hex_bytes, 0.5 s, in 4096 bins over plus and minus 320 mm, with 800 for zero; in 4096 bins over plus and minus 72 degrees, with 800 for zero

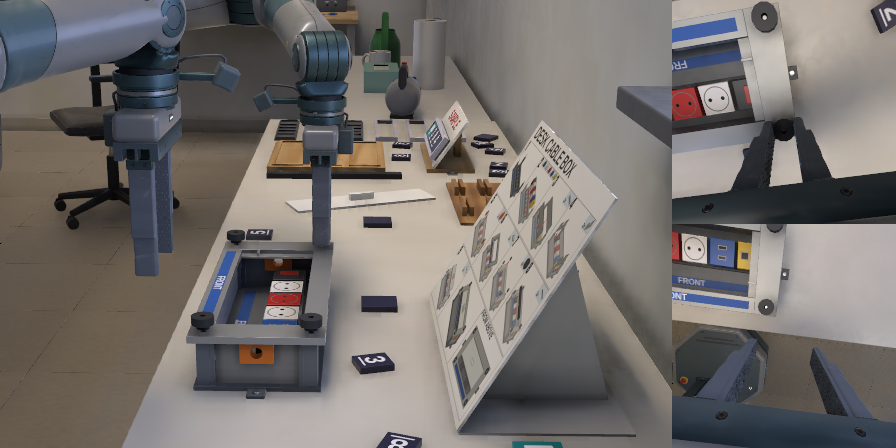R -199 355 1098, 0 100 0, -4 0 -100, 70. L -19 444 1466, 0 100 0, 3 0 100, 25. Base. Camera 533, 0 28 96, 100 0 0

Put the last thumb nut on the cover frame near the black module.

80080080080080080073A8007FF7FC800800800B35800800800
